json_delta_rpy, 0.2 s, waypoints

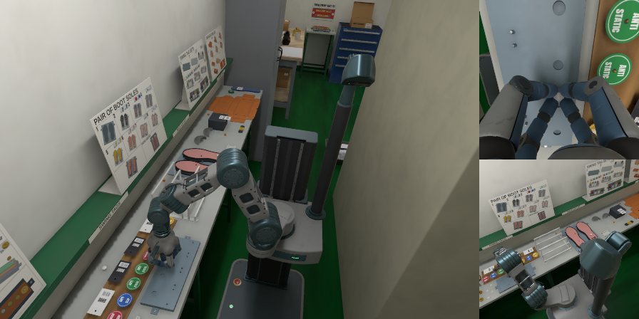R 323 -384 893, 1 -1 -100, -68 -73 0, 12, tips 0 -16 156, 15 0 156, 0 15 156, -16 0 157. Base. Camera 967 -11 1855, -81 -15 -56, -21 98 5

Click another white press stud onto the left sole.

{"arm": {"position": {"x": -72.5, "y": 14.2, "z": 28.0}, "rotation": {"roll": 0.1, "pitch": 0.5, "yaw": 10.7}, "grip": 0.00, "thumb": {"thumb_x": 0.0, "thumb_y": 4.0, "thumb_z": -1.4}, "index": {"index_x": -7.5, "index_y": 0.0, "index_z": -3.5}, "middle": {"middle_x": 0.0, "middle_y": -7.0, "middle_z": -2.5}, "ring": {"ring_x": 7.0, "ring_y": 0.0, "ring_z": -3.1}}}
